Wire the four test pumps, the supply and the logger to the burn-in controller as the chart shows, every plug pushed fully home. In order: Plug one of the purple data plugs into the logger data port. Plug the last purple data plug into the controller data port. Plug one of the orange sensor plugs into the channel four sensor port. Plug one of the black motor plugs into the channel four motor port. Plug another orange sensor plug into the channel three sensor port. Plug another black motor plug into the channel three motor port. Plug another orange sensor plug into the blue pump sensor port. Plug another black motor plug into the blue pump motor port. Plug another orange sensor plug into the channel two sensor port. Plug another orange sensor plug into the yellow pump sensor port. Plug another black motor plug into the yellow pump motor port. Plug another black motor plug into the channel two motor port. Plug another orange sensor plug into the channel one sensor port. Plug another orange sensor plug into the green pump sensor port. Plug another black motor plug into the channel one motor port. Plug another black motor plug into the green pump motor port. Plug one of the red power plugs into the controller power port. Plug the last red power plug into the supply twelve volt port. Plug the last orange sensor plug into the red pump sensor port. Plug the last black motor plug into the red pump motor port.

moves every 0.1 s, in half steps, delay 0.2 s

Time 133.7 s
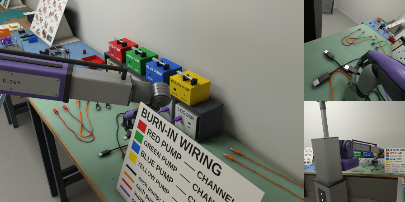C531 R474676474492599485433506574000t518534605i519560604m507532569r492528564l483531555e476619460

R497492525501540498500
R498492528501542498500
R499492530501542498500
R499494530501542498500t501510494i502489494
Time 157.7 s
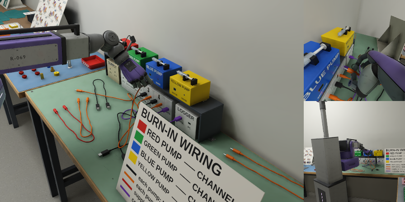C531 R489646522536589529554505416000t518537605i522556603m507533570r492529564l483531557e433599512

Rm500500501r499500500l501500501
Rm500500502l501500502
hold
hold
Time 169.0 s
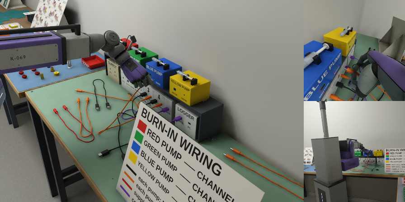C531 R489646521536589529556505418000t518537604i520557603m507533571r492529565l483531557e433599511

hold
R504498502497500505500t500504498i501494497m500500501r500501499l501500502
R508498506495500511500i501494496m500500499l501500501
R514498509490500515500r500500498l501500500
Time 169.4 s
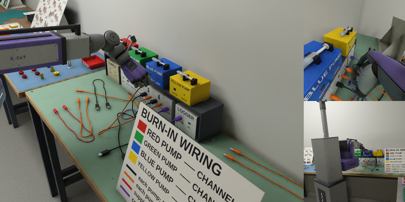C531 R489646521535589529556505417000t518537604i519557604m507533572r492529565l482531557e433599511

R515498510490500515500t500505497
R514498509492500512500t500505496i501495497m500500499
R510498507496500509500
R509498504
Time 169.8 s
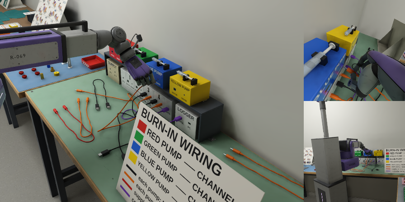C531 R491646523527593524556505417000t519536605i519556603m507532571r492529564l483531557e439597515

R507498503
R505498503
Rt500505498i501496499l501500500
Rt500505499i501496499
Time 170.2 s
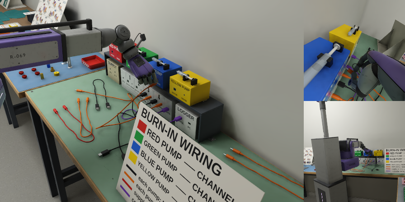C531 R493646524524594523556506417000t519539602i520553601m507532570r492529564l483531557e443596518

Rt500506498i501495498
Rt500507496i501494496
Rt501509495i501493495
R491500491t501508496m500500501l500500501
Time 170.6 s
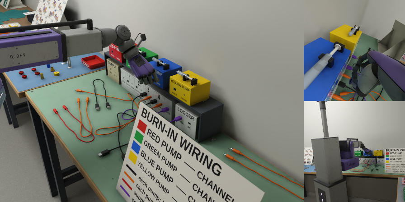C531 R493646525524594523556506417000t518541603i521551601m507532570r492529564l483531557e443596518

R475502479500502500500t500502498i500500499m500501507r500500503l501499504
R454508467499508502500t500498500i499504501m500500510r500501506l500501508
R437522456496518503500t500493501i499510503m499503513r499502511l500502512
R429536453496528505500t500490503i499512503
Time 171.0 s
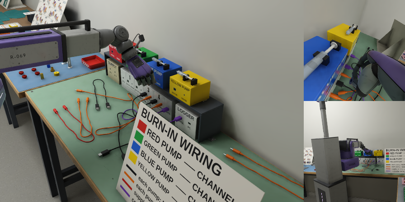C531 R490647522524594522555506417000t517541603i520552601m507533574r492529566l483530559e441597517

R430544456496534505500t500490502i498510502m500503506r499502506
R430548456495536506500t500494501i499506501
R426550451494536508500t500498499m500501502r500500501l500501502
R420550449496538509500
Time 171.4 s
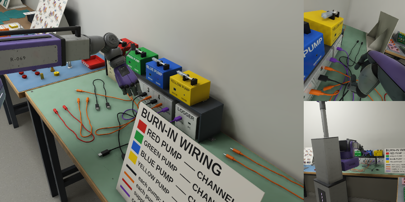C531 R477654514526595515538505408004t517531605i518565605m506536586r491531577l482532569e432601514

R419546448496538509500
R422542450494538508500
R428540452494536508500
R441540461495530506500
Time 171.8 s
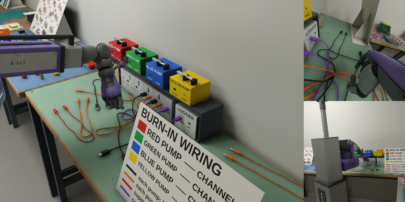C531 R461664504524597506514503401006t517530604i518566605m506536587r491531578l482533570e425609511

R462540473497520505500
R480532486
R494516495
hold
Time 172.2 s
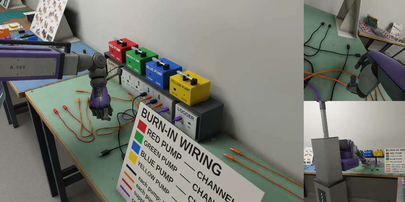C531 R451672497521598500496500400006t517530604i518566605m506536587r491531578l482533570e420616508

hold
R503508490501494503500t500501500
R507520481500488504500t500502499i500499499m500500499r500500499
R511532472498482508500t501507497i501494497m500499497r500499496l501499498
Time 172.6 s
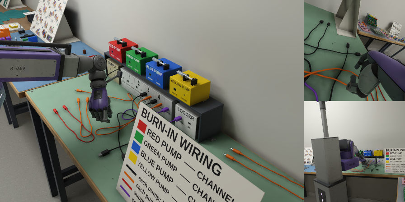C531 R451674496521598500496500400006t517530604i518566605m506536587r491531578l482533570e420617508

R515540469500478509500t500501500i500498500m500499500r500500499l500500501
R512544475501480507500t500502500i500499500m500499500l500500501
R507544481500486504500t499497502i499502502m500501502r500500501
R504538491t500501500i500498499m500501500
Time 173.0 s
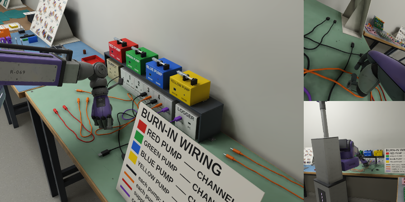C531 R453681492515599502509500400001t518534603i519563604m506536586r491531577l482532569e421622503

R502530496t500499501i500501501m500501501
R499516497
hold
Rt500503501i500498501
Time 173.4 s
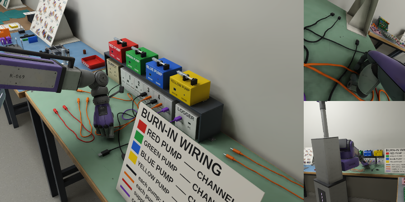C531 R454687490514599502513500401001t518533603i519563604m506536587r491531578l482532570e422628501

Rt500504501i500497500
Ri500496500
Ri500496500
R501504498t499503501i500496500
Ri500496499
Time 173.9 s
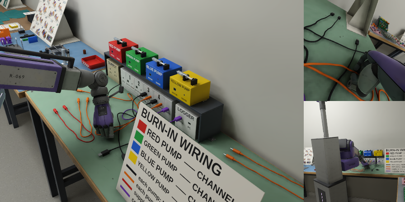C531 R454687490514599502513500401000t518535603i519560604m506536587r491531578l482532570e422628501

Rt500503501i501495499
Rt500503501i501495499
Rt500503501i501495499
Rt500503501i501495498
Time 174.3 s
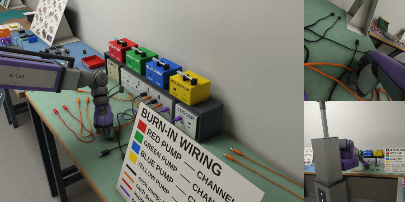C531 R454688490514599502513500401000t518538603i519555603m506536587r491531578l482532570e422628501

Rt499500500i500498498
Rt500506497i501493494m500499498r500500498l501500499
Rt501512493i503488490m500498496r500499496l502499496
Rt502516491i504485488m500498496r500499496
